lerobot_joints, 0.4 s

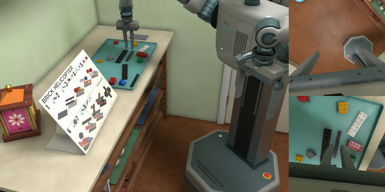R joints 130 29 124 110 57 33 23, 319 -666 868, 0 0 -100, -73 68 0, 26. L joints -6 127 20 132 125 -74 46, 381 358 1106, 0 0 -100, 0 -100 0, 128. Torso joints 664. Base. Camera 1078 884 1757, -38 -71 -60, -86 51 -5
{"right_j1.pos": 130.3, "right_j2.pos": 28.8, "right_j3.pos": 123.7, "right_j4.pos": 110.5, "right_j5.pos": 57.4, "right_j6.pos": 33.0, "right_j7.pos": 23.5, "right_grip.pos": 20, "left_j1.pos": -6.3, "left_j2.pos": 126.7, "left_j3.pos": 20.3, "left_j4.pos": 132.3, "left_j5.pos": 125.3, "left_j6.pos": -74.1, "left_j7.pos": 46.2, "left_grip.pos": 100, "t1.pos": 663.5, "forward.pos": 0.0, "left.pos": 0.0, "turn_left.pos": 0.0}

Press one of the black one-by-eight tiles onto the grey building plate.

{"right_j1.pos": 129.7, "right_j2.pos": 28.5, "right_j3.pos": 125.0, "right_j4.pos": 111.1, "right_j5.pos": 59.5, "right_j6.pos": 32.2, "right_j7.pos": 25.3, "right_grip.pos": 20, "left_j1.pos": -6.3, "left_j2.pos": 126.7, "left_j3.pos": 20.3, "left_j4.pos": 132.3, "left_j5.pos": 125.3, "left_j6.pos": -74.1, "left_j7.pos": 46.1, "left_grip.pos": 100, "t1.pos": 663.5, "forward.pos": 0.1, "left.pos": 0.0, "turn_left.pos": 0.0}
